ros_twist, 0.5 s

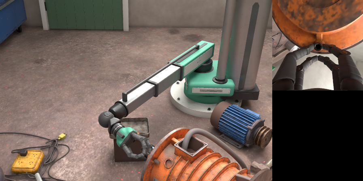R 382 921 295, -71 67 -20, -59 -43 68, 17, tips 18 -15 145, 18 18 145, -18 5 143, -18 -4 143. Camera 349 1907 1184, 6 -86 -51, -100 -6 -1

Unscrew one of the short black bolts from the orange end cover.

twist: {linear: {x: -0.010, y: -0.010, z: 0.009}, angular: {x: 0.66, y: -0.57, z: 0.16}}
gripper: {position: 0.017}
thumb: {thumb_x: 0.000, thumb_y: -0.047, thumb_z: 0.022}
index: {index_x: 0.000, index_y: 0.065, index_z: 0.032}
middle: {middle_x: 0.000, middle_y: 0.050, middle_z: 0.031}
ring: {ring_x: 0.000, ring_y: -0.051, ring_z: 0.032}
